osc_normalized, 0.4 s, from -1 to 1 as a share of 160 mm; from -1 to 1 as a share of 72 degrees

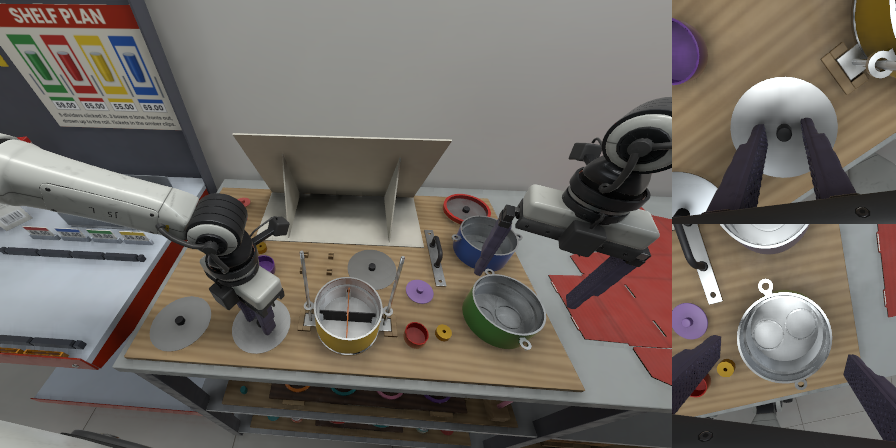R 465 -232 141, 0 0 -100, -24 -97 0, 128. L 353 212 29, 0 0 -100, -37 -93 0, 36. Base. Head 13 45. Camera 149 18 530, 69 15 -71, 22 -98 0

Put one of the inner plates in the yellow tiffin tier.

[0.000, 0.000, 0.000, 0.000, 0.000, 0.000, -1.00, 0.000, 0.000, -0.002, 0.000, 0.000, 0.000, 1.00, 0.000, 0.000, 0.000, 0.000, 0.000]
